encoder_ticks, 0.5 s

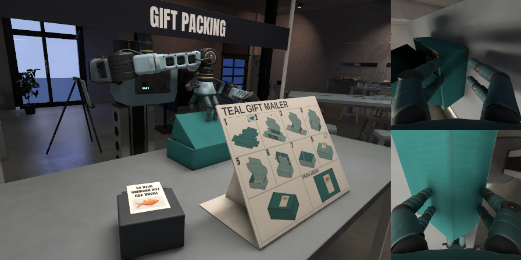R joints 94 9 -83 83 94 -98 -106, 455 29 155, 0 0 -100, -100 0 0, 78, tips 19 -47 131, 19 47 131, -19 48 131, -19 -47 131. L joints 39 60 -47 101 115 -66 -69, 457 154 59, 0 -79 -61, 0 61 -79, 41, tips 18 27 131, 19 -30 131, -19 -30 131, -19 27 131. Torso joints 599. Base. Camera 1166 -608 349, -74 62 -26, 64 77 3
3123,2155,1101,2989,3113,932,841,78,19,-47,131,19,47,131,-19,48,131,-19,-47,131,2490,2736,1518,3202,3354,1300,1267,41,18,27,131,19,-30,131,-19,-30,131,-19,27,131,599,0,0,2048

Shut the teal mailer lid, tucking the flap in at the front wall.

3112,2167,1073,3025,3047,979,856,78,18,-46,131,19,47,131,-19,47,132,-19,-48,131,2493,2733,1513,3202,3345,1299,1273,26,18,27,131,19,-25,131,-19,-25,130,-19,27,131,599,0,0,2048
